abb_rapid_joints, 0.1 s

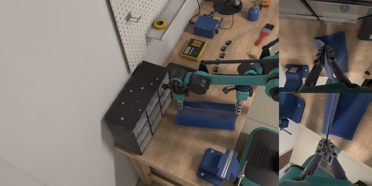R joints -34 16 128 13 86 17, 392 136 137, -6 22 -97, 28 -93 -23, 3. L joints 4 42 111 0 90 13, 672 225 137, 0 0 -100, 29 -96 0, 4. Torso joints 100. Camera 340 890 1366, 39 -43 -82, -87 -48 -16
T_ROB_R: MoveAbsJ [-34.4,15.7,127.8,12.5,85.7,17.2], vmax, fine, tool0;
T_ROB_R: g_MoveTo 2.8;
T_ROB_L: MoveAbsJ [4.1,41.7,110.8,0.0,89.9,12.6], vmax, fine, tool0;
T_ROB_L: g_MoveTo 4.1;
Set_torso [100.2];

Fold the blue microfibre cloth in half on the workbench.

T_ROB_R: MoveAbsJ [-30.2,17.3,132.3,14.9,86.5,13.0], vmax, fine, tool0;
T_ROB_R: g_MoveTo 0.1;
T_ROB_L: MoveAbsJ [2.1,44.0,112.8,0.1,89.9,14.7], vmax, fine, tool0;
T_ROB_L: g_MoveTo 0.4;
